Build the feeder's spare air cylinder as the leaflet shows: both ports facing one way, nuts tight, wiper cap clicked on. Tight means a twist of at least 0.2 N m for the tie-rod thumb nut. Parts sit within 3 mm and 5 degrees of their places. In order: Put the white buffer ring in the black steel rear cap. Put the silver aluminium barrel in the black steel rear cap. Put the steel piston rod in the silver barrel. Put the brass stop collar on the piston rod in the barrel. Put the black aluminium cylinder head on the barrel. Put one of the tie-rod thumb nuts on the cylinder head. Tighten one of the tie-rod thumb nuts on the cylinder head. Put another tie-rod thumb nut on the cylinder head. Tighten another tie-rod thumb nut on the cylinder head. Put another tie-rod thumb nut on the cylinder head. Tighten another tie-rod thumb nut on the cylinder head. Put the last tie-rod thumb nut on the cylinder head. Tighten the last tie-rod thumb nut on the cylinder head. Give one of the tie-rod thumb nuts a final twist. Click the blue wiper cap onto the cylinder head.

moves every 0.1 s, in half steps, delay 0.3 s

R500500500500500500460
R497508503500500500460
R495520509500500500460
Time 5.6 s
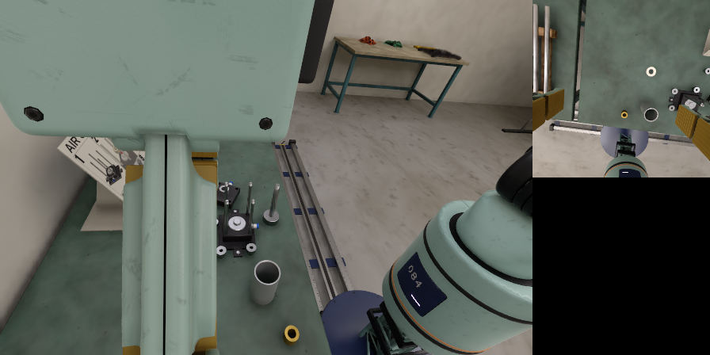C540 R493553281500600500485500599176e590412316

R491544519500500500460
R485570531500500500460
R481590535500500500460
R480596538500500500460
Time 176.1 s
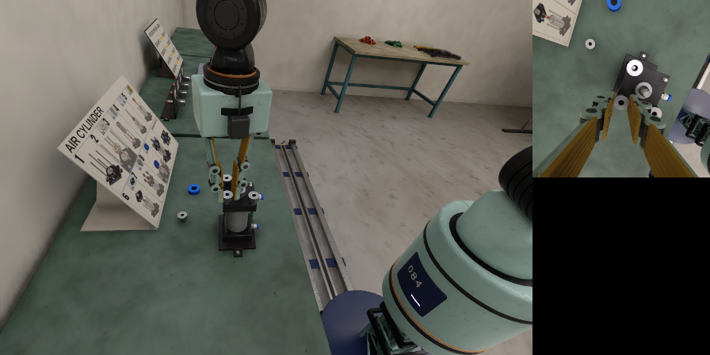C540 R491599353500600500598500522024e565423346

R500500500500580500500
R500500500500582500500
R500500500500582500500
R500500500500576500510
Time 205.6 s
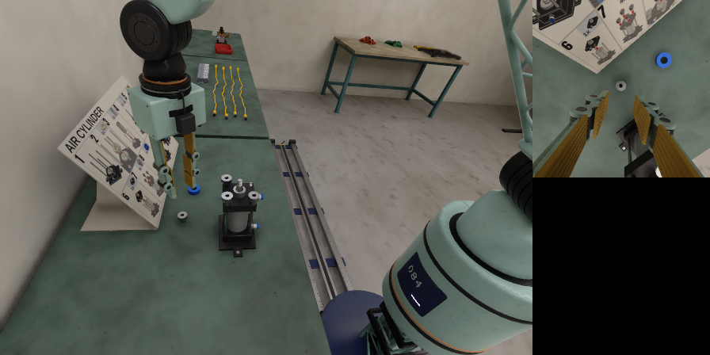C540 R460615368501600499553500585044e537445355

R498536501501472502500
R500514500501488502500
R500504500501496502500
hold
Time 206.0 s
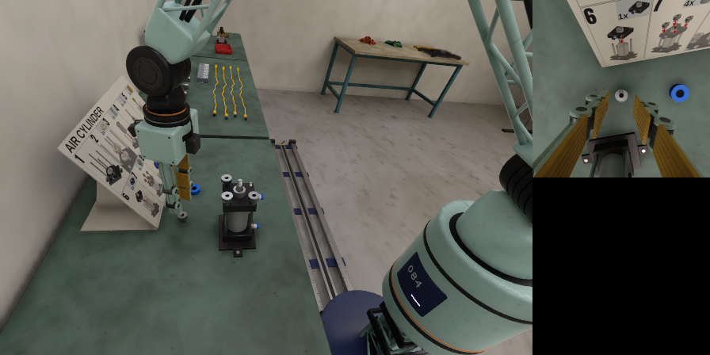C540 R458629368501600499513501599044e530452357

hold
R500508500
R502520499
R502530499
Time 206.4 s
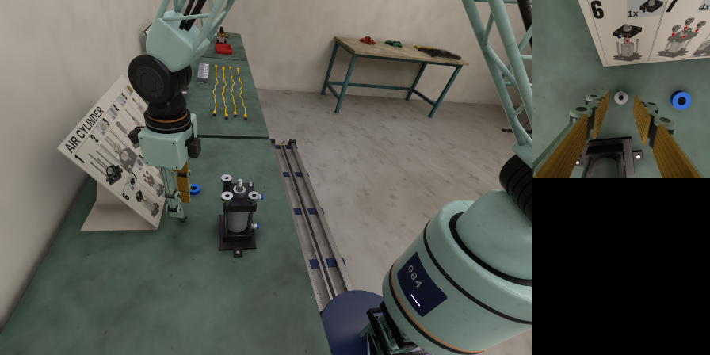C540 R458630368500600500509500600044e530452356

R502534499
R500530500
R500520500
R500508500
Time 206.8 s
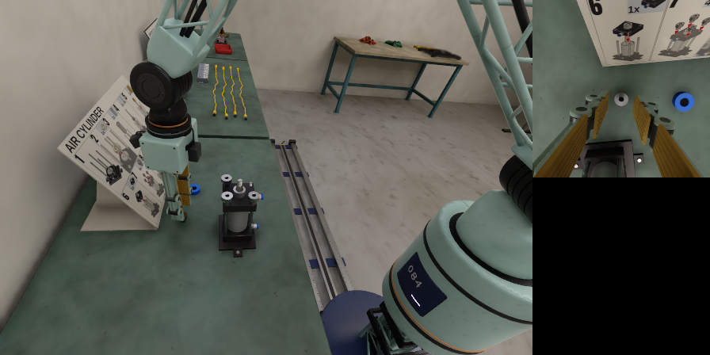C540 R459635368501600500509500600044e527456357

hold
hold
R500500500500500500471
R500500500
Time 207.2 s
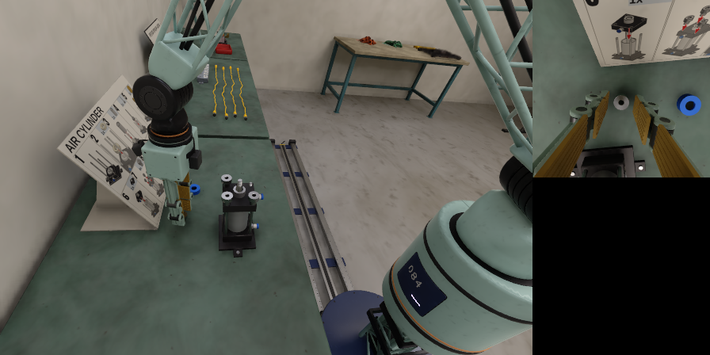C540 R459638368500600500509500600044e525457357

hold
hold
hold
hold
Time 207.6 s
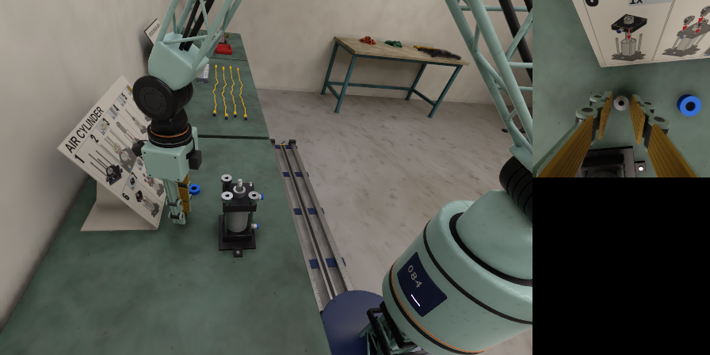C540 R459638368500600500509500600025e525457357

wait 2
R500486500500498500500
R500468500500494500500
R504440500500474500500
R504420500500452500500
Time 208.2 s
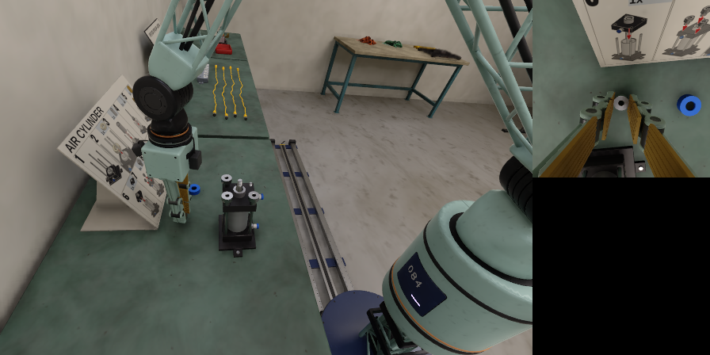C540 R459638368500600500509500600024e526457357

R512408501499438498500
R516408502499430498500
R522414501499426498500
R525418502501426497500
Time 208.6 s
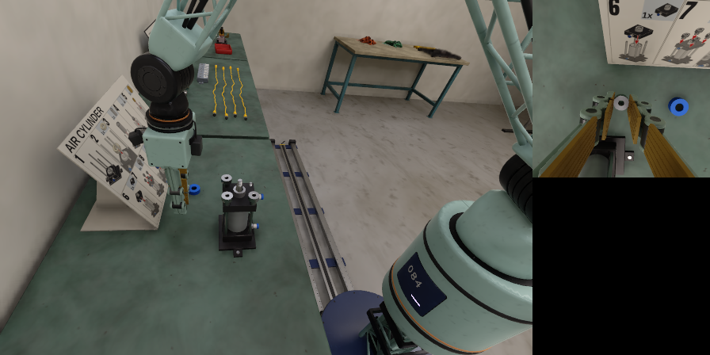C540 R460622368499600500478500597024e535447356

R529424502501426497500
R534428502500426496500
R538432502501426497500
R543436503501426497500
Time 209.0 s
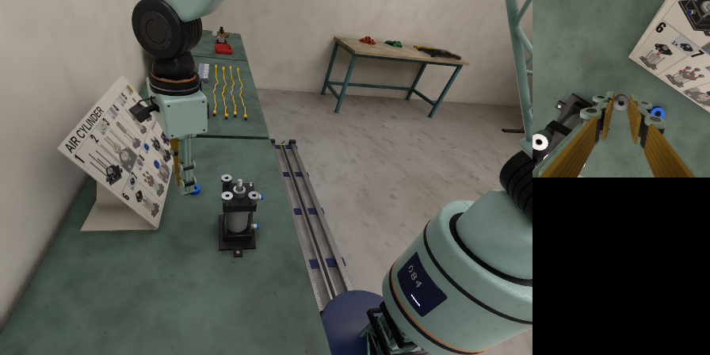C540 R464606369499600500434499575024e548435354

R548442505499428498500
R551448506498428496500
R557454505500426496500
R561458503500426496500
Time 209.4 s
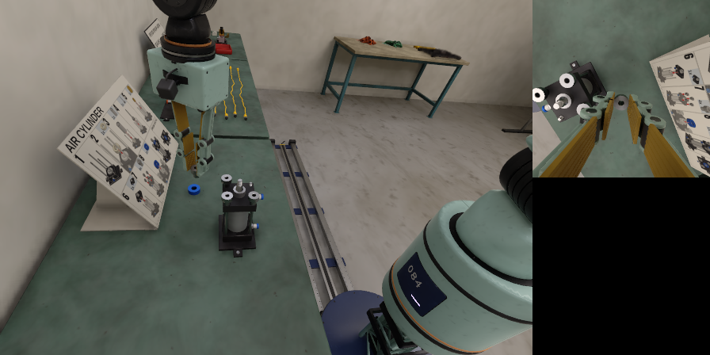C540 R473591369499600501404498529024e561426353

R566468505501426497500
R571482505501426497500
R574502504501426497500
R570524504500428496500
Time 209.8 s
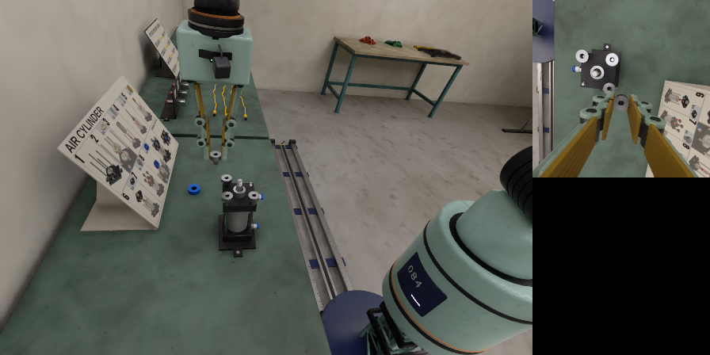C540 R487581370499600500406499467024e575418352

R554548504500432496500
R537562503500438496500
R518556501501456497500
R507536501500474500500
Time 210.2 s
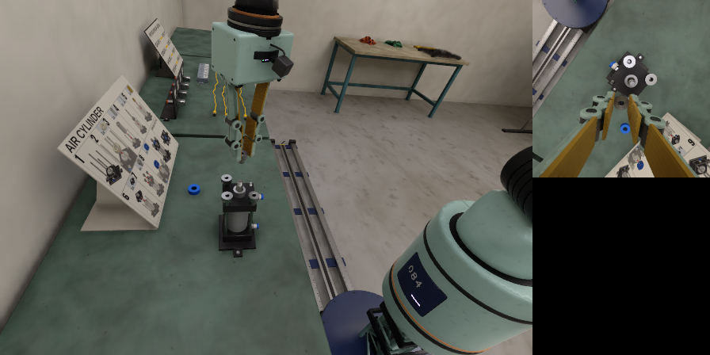C540 R501584371499600500432499427024e581415352

R502516499500488500500
hold
hold
hold
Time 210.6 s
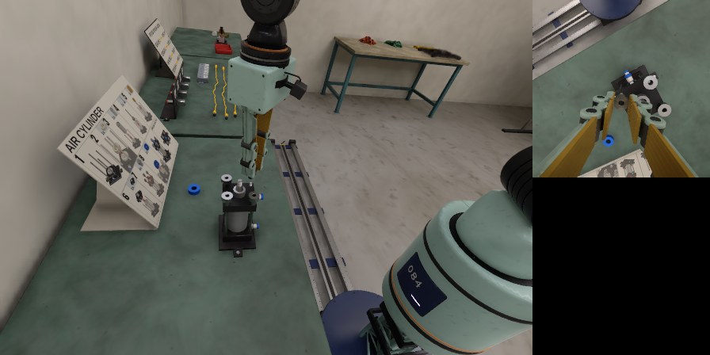C540 R504594371500600500456500410024e576418354

R500506500
R501514502
R501518502
R500516500
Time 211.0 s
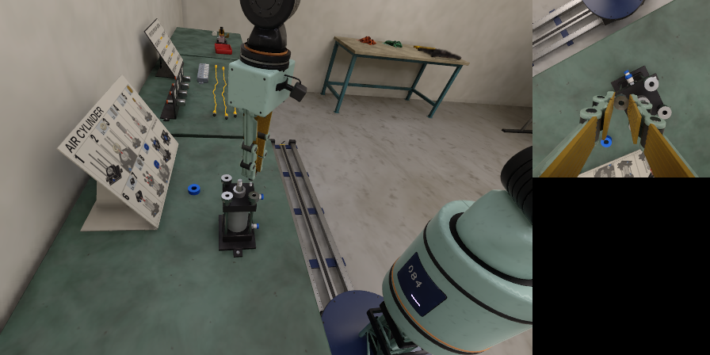C540 R504595371500600500456500410024e576418354

R500512500
R500510500
R500506500
hold
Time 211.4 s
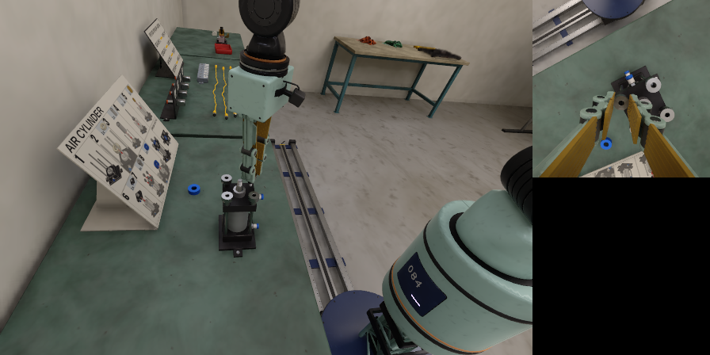C540 R504598371500600500456500410024e573419355

hold
R500502500500534500500
R500502500501568502500
R500502500500582500500
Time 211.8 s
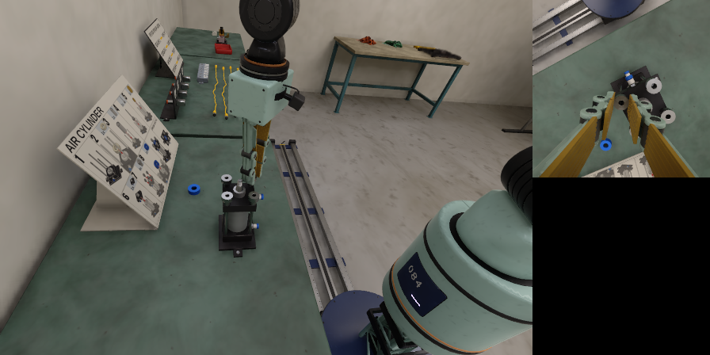C540 R504599371500600500456500410024e573420355

R500502500500582500500
R500502500500580500500
R500502500500580500500
R500502500500582500500
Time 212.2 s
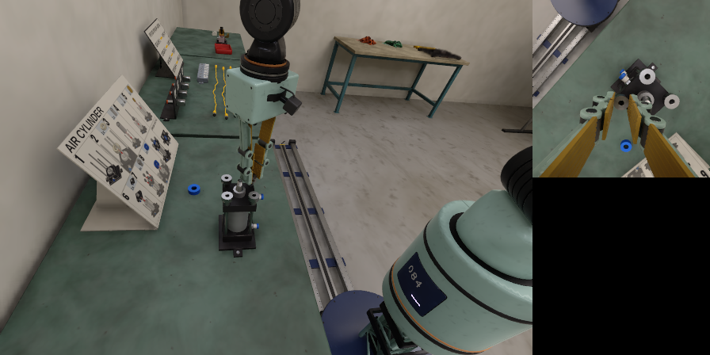C540 R504599371500600500419500441024e573420355

R501502502500582500500
R500502500500580500500
R500502500500580500500
R500502500500580500500
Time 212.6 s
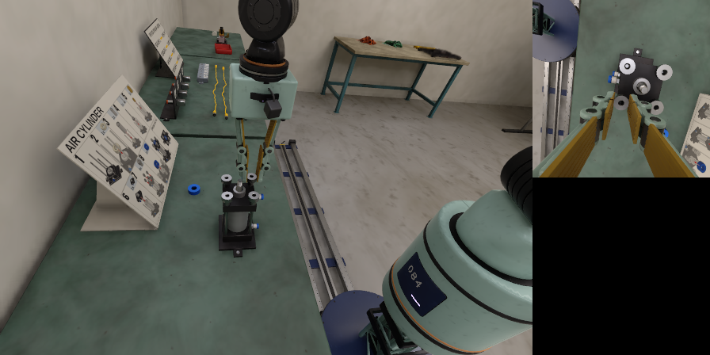C540 R504599371500600500400500498024e572420355

R500502500500580500500
R501502502500582500500
R500502500500582500500
R500502500500580500500
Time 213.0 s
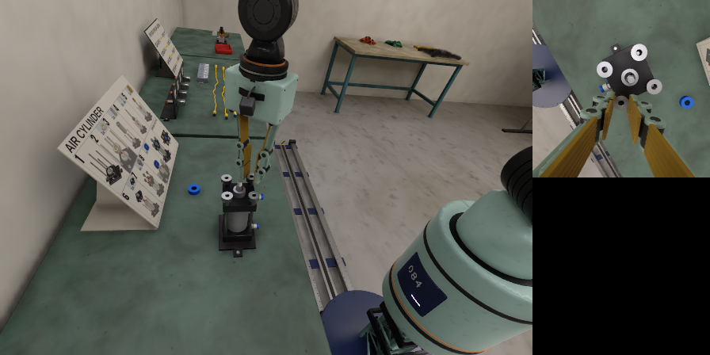C540 R504599371501600500417500555024e572420355

R500502500501580502500
R500502500500582500500
R500500500500580500500
R500500500500580500500
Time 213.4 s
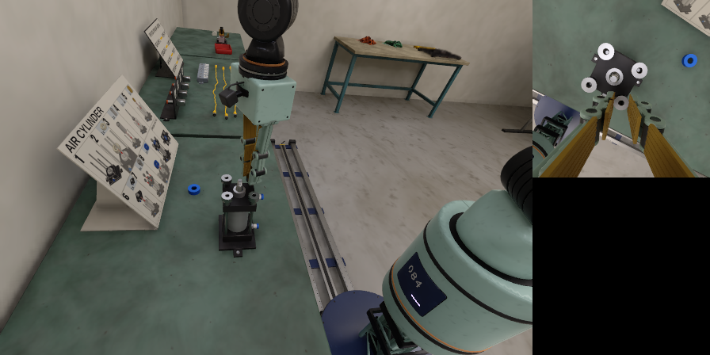C540 R504599371500600500472500596024e572420355

R500500500500580500500
R500500500500582500500
R500500500500582500500
R500500500500580500500
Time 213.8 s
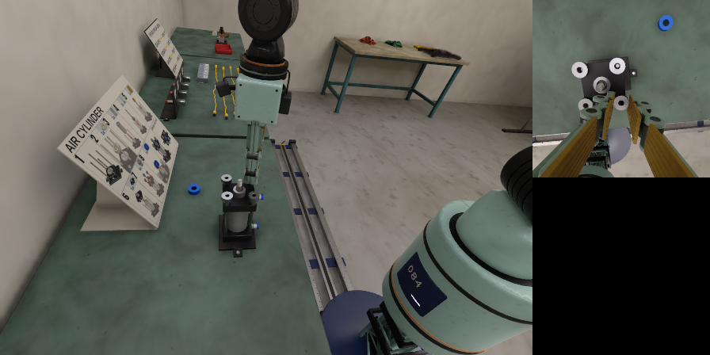C540 R504599371500600500524500597024e572420355

R500500500500580500500
R500500500500580500500
R500500500500580500500
R500500500500580500500
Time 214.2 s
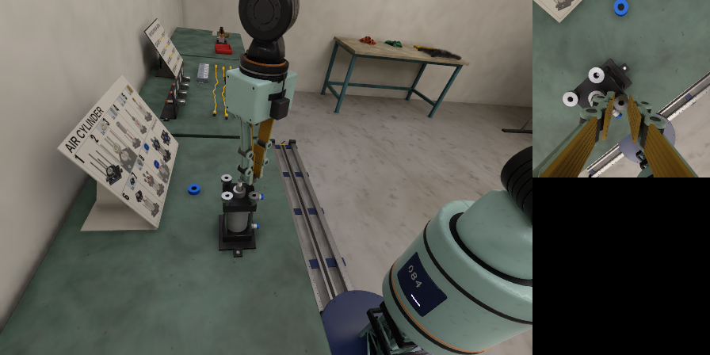C540 R504599371500600500576500565024e572420355

R500500500500580500500
R500500500500580500500
R500500500500580500500
R500500500500582500500
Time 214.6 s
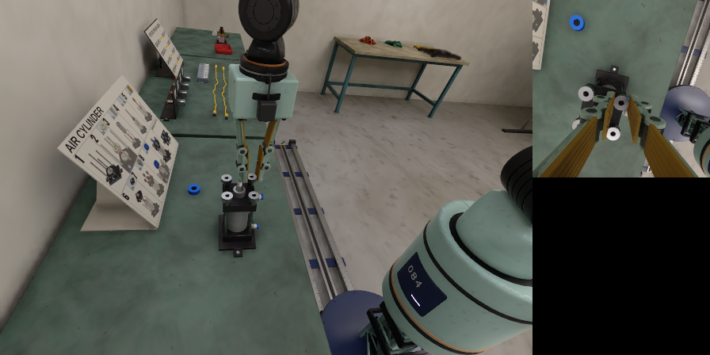C540 R504599371500600500599500510024e572420355

R500500500500582500500
R500500500501580502500
R500500500500580500500
R500500500501578502510
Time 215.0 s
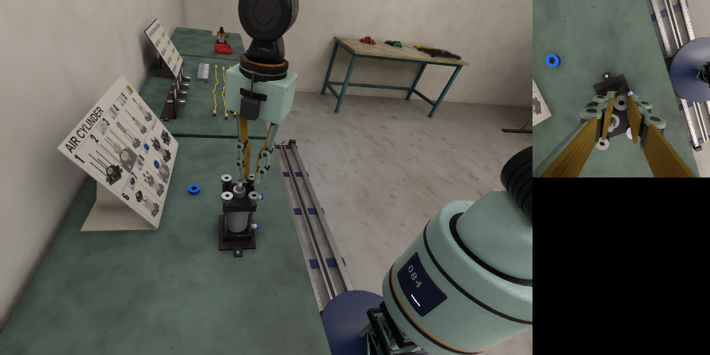C540 R504599371500600500587500451024e572420355

R500500500501552502507
hold
hold
R500500500500496500500
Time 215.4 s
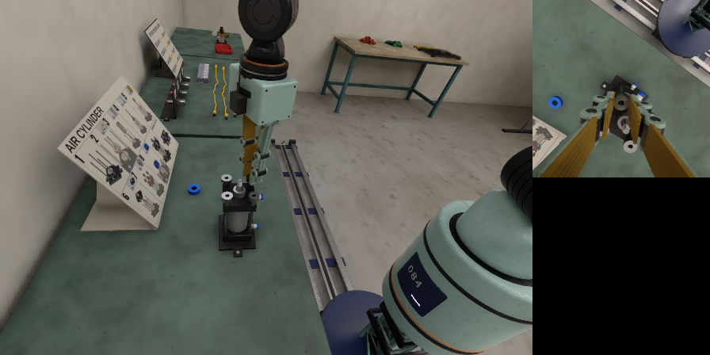C540 R504599371500600500546500411031e573420355

R500500500500470500500
R500500500500438500500
R500500500500420500500
R500500500500418500500
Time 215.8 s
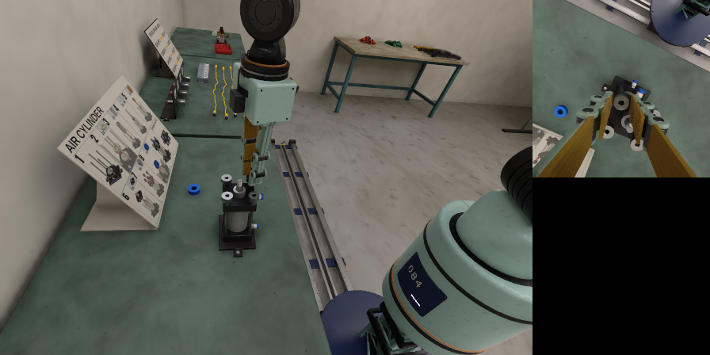C540 R504599371500600500546501411032e573420355

R500500500500420500500
R500500500500420500500
R500500500500418500500
R500500500500420500500
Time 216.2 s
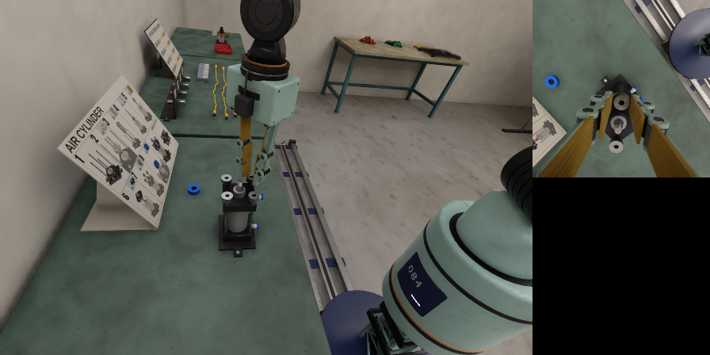C540 R504599371499600500591501458032e573420355

R500500500500420500500
R500500500500420500500
R500500500502420499500
R500500500502420499500
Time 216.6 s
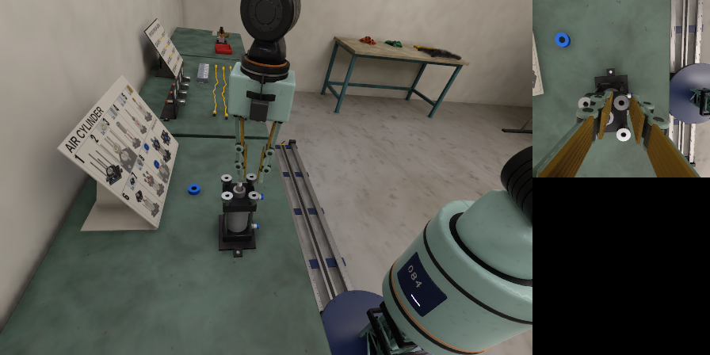C540 R504599371499600500600501510032e573420355

R500500500500420500500
R500500500499420498500
R500500500500420500500
R500500500500420500500
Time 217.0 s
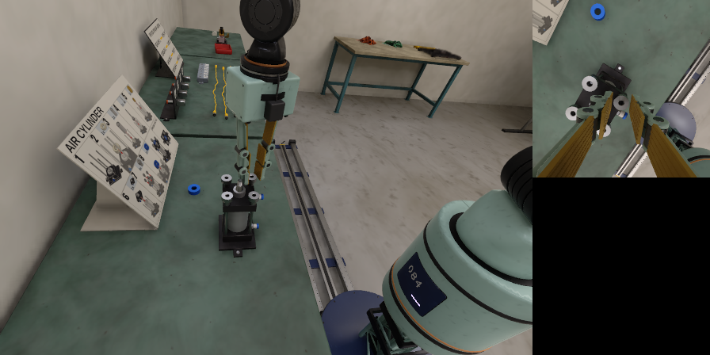C540 R504599371500600500576500565032e573420355

R501500502500420500500
R500500500500420500500
R500500500500420500500
R500500500500420500500
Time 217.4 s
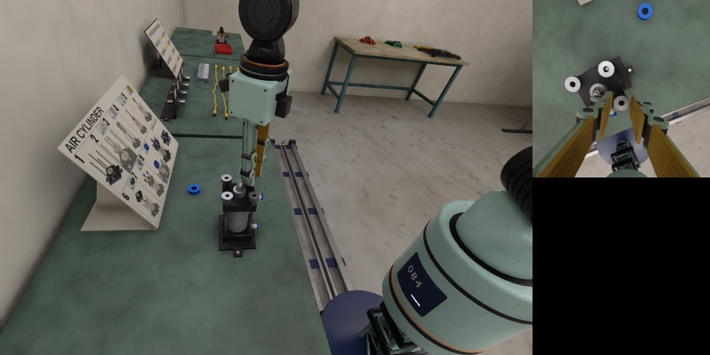C540 R504599371500600500525500597032e572420355

R500500500500420500500
R500500500500420500500
R500500500500420500500
R500500500500420500500
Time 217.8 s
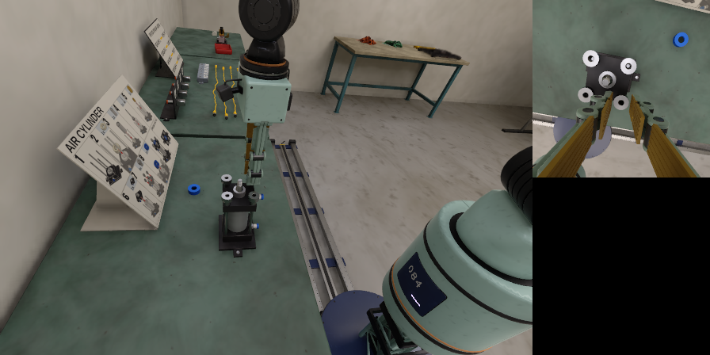C540 R504599371500600500465500594032e572420355

R500500500500420500500
R500500500500420500500
R500500500500420500500
R500500500500420500500
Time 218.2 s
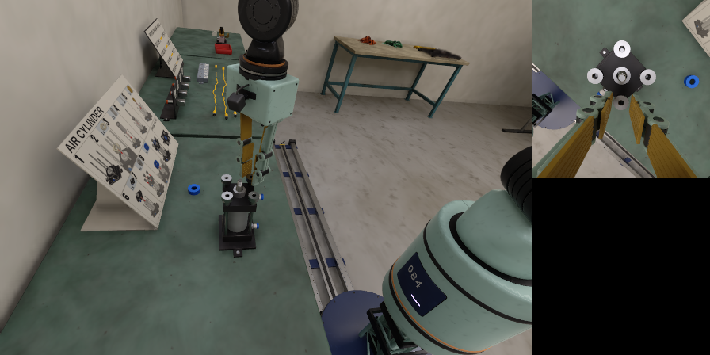C540 R504599371501600500418501557032e572420355

R500500500500420500500
R500500500500420500500
R500500500500420500500
R500500500500420500500
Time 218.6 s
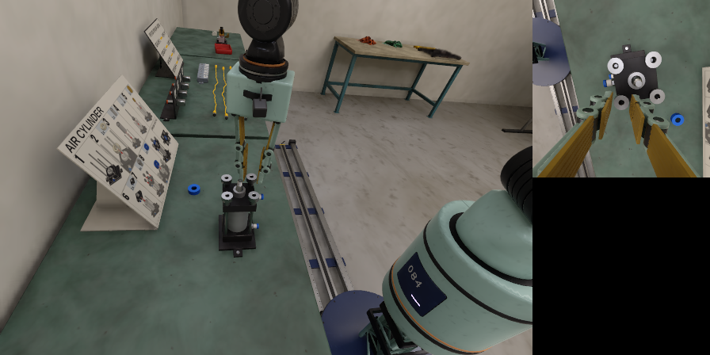C540 R504599371500600500400500499032e572420355

R500502500500420500500
R500500500500418500500
R500498500500422500484
R500500500500448500500
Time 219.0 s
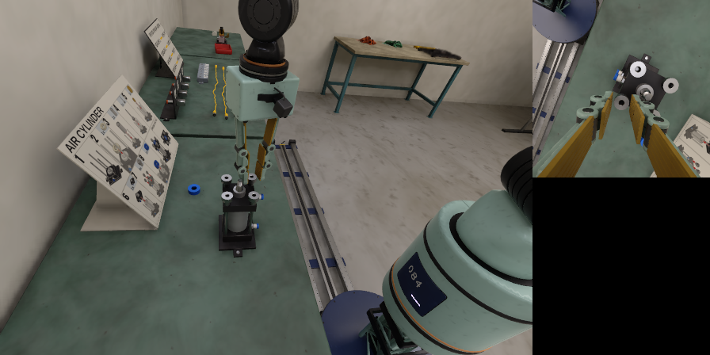C540 R504599371500600500418501442032e572420355

R500500500500480500500
hold
R500500500500500500500
hold
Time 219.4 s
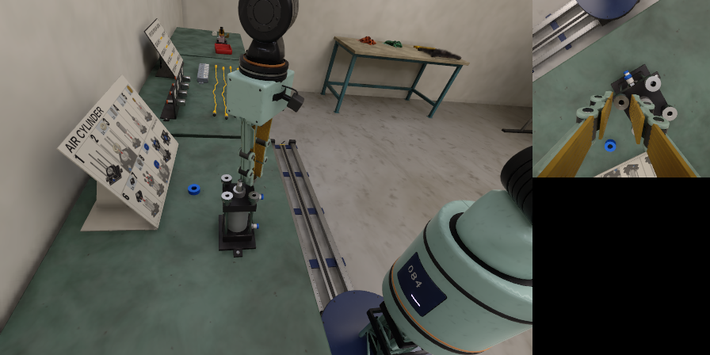C540 R504599371500600501453501412028e572420355

hold
hold
R500500500500534500500
R500500500500568500500
R500500500500580500500
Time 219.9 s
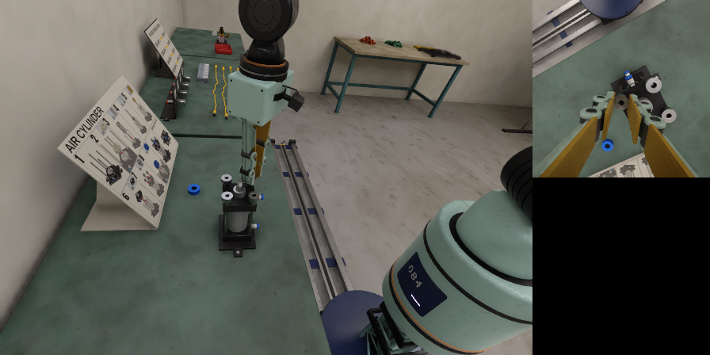C540 R504599371500600501454501411024e572420355

R500500500500580500500
R500500500500580500500
R500500500500580500500
R500500500500580500500
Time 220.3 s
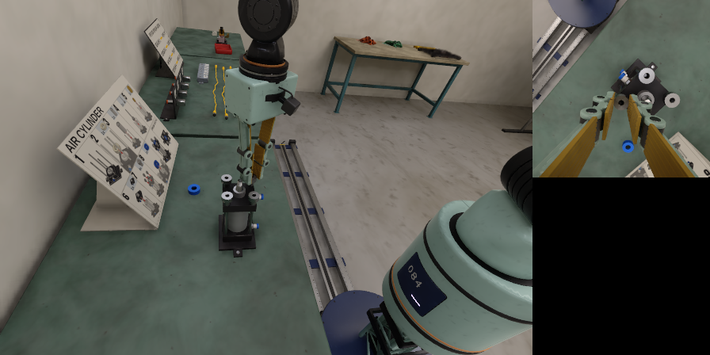C540 R504599371500600500418501443024e572420355

R500500500501580502500
R500500500500582500500
R500500500500580500500
R500500500500580500500
